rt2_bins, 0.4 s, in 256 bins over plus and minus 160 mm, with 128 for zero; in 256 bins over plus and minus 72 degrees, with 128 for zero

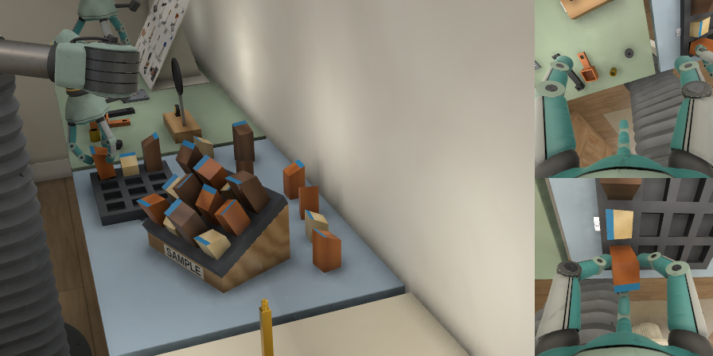R 347 -185 77, 12 -7 -99, -63 -77 -3, 38, tips 0 -27 146, 25 15 146, -22 13 146. L 446 34 241, 0 0 -100, 0 -100 0, 142, tips 0 82 147, 71 -41 147, -71 -41 147. Base. Camera 5 -1627 681, 42 80 -43, 87 -48 -5

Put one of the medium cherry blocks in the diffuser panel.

0 129 129 123 123 136 128 212 128 127 129 130 130 129 126 129 128 128 128 128 128 128 128 0 128 128 128 128 128 128 128 128 128 128 128 128
